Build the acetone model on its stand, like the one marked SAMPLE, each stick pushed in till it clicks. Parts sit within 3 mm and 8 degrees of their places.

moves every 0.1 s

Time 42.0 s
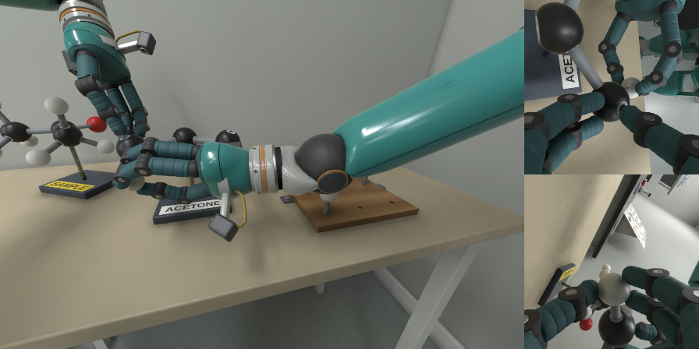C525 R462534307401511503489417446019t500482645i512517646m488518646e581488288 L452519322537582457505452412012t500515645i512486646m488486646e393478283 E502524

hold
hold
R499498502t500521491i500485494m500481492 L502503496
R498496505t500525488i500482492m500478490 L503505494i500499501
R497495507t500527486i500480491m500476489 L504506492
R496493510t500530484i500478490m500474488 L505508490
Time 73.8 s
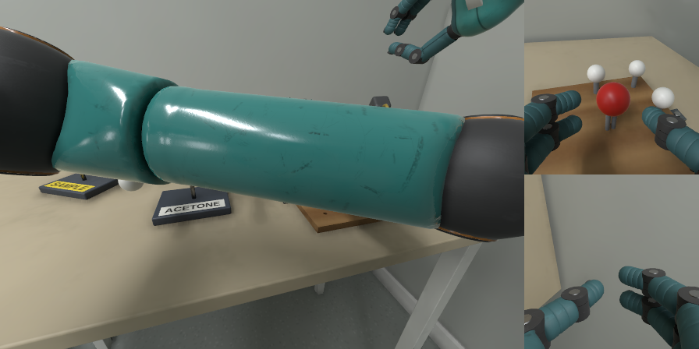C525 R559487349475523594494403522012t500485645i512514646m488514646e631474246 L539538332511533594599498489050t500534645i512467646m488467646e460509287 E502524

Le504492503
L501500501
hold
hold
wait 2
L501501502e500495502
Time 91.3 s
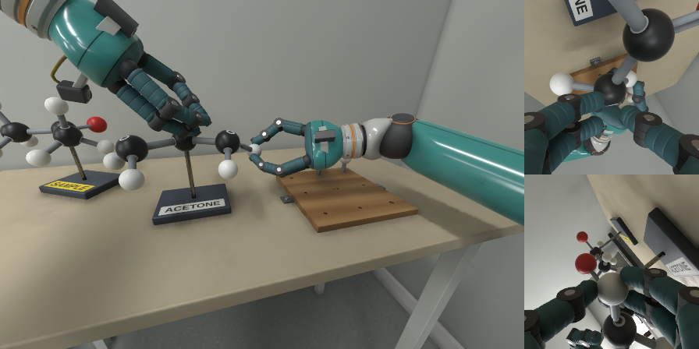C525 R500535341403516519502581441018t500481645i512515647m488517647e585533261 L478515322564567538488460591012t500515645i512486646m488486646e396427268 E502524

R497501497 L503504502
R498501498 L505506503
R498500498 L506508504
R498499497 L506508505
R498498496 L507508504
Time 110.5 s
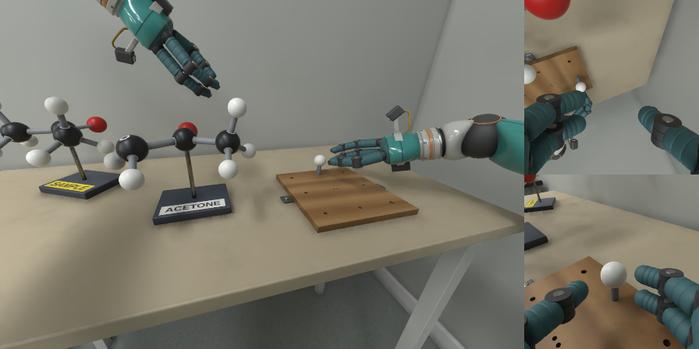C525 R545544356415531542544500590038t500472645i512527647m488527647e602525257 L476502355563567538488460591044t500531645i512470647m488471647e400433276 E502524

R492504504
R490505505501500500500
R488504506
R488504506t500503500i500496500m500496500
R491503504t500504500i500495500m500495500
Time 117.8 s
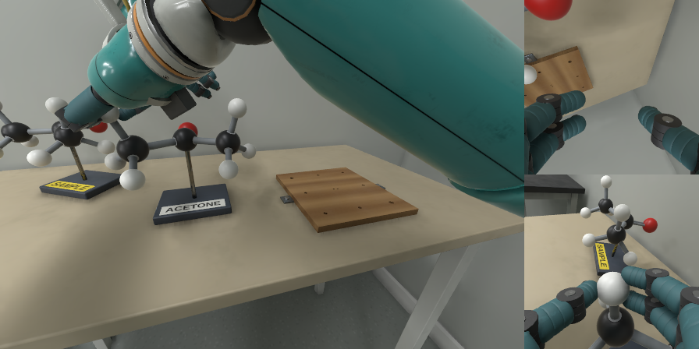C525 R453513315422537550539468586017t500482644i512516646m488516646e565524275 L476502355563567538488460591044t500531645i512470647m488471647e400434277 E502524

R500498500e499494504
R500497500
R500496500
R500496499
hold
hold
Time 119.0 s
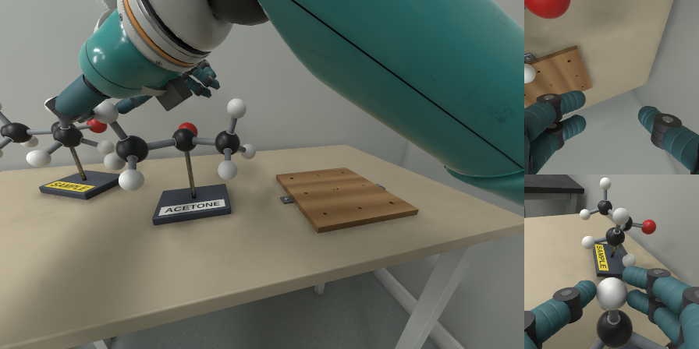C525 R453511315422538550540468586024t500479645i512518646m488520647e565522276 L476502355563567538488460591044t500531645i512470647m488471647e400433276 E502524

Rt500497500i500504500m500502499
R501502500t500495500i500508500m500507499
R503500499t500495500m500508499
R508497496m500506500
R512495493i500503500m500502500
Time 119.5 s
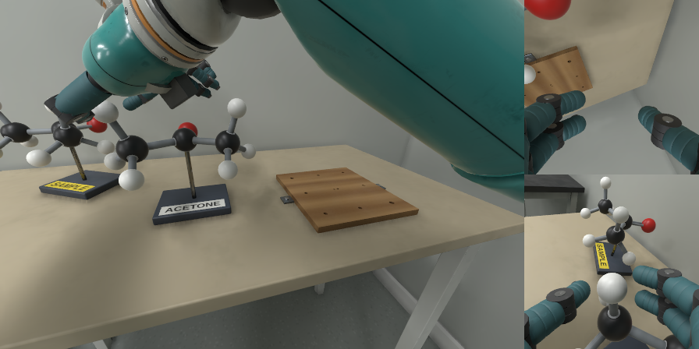C525 R454511314422538550540468586036t500473645i512525646m488527646e566522276 L476502355563567538488460591044t500531645i512470647m488471647e400434276 E502524

R513491492t500499500
R513484492
R511471493
R507461495e499476516
R505455496
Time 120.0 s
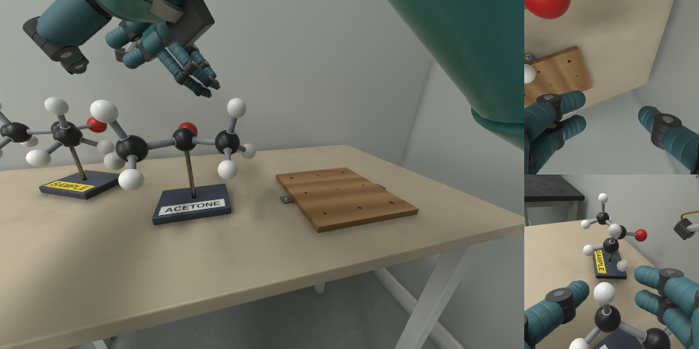C525 R460499310422538550540468586038t500473645i512527646m488527646e568516279 L476502355563567538488460591044t500531645i512470647m488471647e400433276 E502524

R504458497
R502470498
R501484499
R501494500
hold
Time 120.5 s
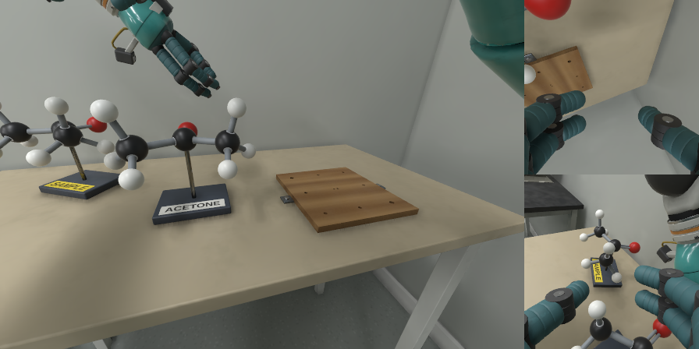C525 R461485309422538550540468586038t500473645i512527646m488527646e566508284 L476502355563567538488460591044t500531645i512470647m488471647e400433276 E502524

hold
hold
R500500500
hold
hold
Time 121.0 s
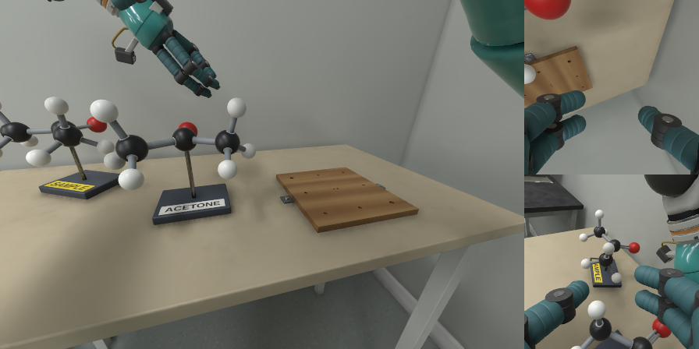C525 R461485309422538550540468586038t500473645i512527646m488527646e566508284 L476502355563567538488460591044t500531645i512470647m488471647e400433276 E502524

hold
hold
hold
hold
hold
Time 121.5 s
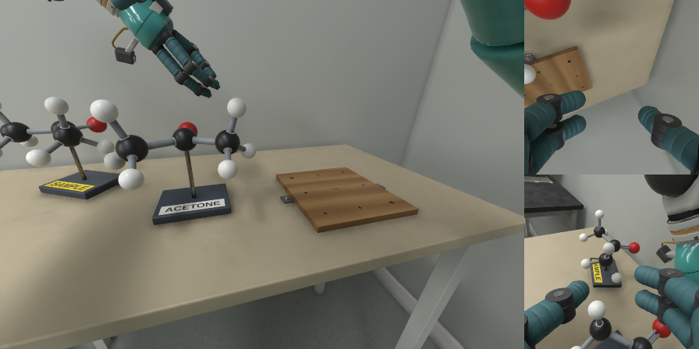C525 R461485309422538550540468586038t500473645i512527646m488527646e566508284 L476502355563567538488460591044t500531645i512470647m488471647e400433276 E502524

done
